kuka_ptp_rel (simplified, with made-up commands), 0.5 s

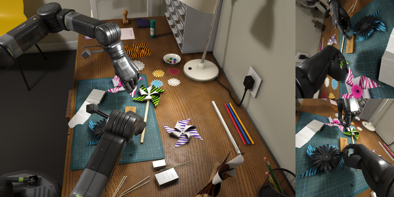R joints 104 41 -77 99 -84 61 -171, 563 -56 771, -20 17 -97, 62 79 1, 0, tips 33 78 94, 29 110 121, 5 40 64, -10 37 59, -22 38 55. L joints 124 43 -94 95 104 -60 -23, 605 127 806, 13 12 -98, -33 94 7, 0, tips 18 -39 106, 19 -53 107, 6 -44 65, -10 -41 58, -21 -41 53. Torso joints 78. Camera 520 -628 1454, 16 72 -68, 98 -22 0

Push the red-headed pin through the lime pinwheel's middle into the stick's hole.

R: PTP_REL {A1 0.17, A2 0.00, A3 0.07, A4 0.05, A5 0.04, A6 0.11, A7 0.08}
L: PTP_REL {A1 6.14, A2 -2.52, A3 -6.74, A4 9.38, A5 -22.08, A6 0.22, A7 32.59}
